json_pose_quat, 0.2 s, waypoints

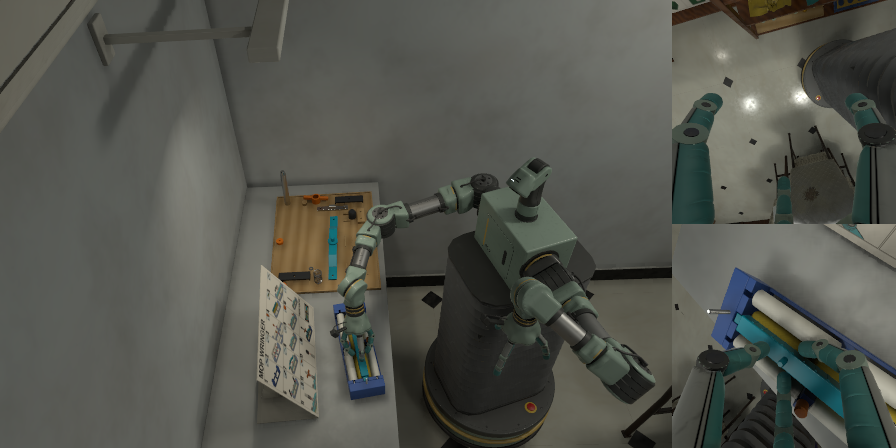R 598 80 68, 6 42 -90, -12 -90 -43, 39, tips 0 -27 146, 24 14 147, -24 14 147. L 253 360 329, 0 0 -100, 0 -100 0, 142, tips 0 82 147, 71 -41 147, -71 -41 147. Base. Camera 869 995 1624, -17 -69 -71, -95 29 -6
{"right": {"position": [0.598, 0.080, 0.068], "rotation": [0.218, -0.974, 0.065, -0.016], "gripper": 0.039, "thumb": [0.000, -0.027, 0.146], "index": [0.024, 0.014, 0.147], "middle": [-0.024, 0.014, 0.147]}, "left": {"position": [0.253, 0.360, 0.329], "rotation": [0.001, 1.000, 0.000, -0.001], "gripper": 0.142, "thumb": [0.000, 0.082, 0.147], "index": [0.071, -0.041, 0.147], "middle": [-0.071, -0.041, 0.147]}, "base": [0.000, 0.000, 0.000]}

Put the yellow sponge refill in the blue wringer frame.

{"right": {"position": [0.597, 0.080, 0.086], "rotation": [0.218, -0.974, 0.064, -0.016], "gripper": 0.040, "middle": [-0.025, 0.014, 0.147]}}
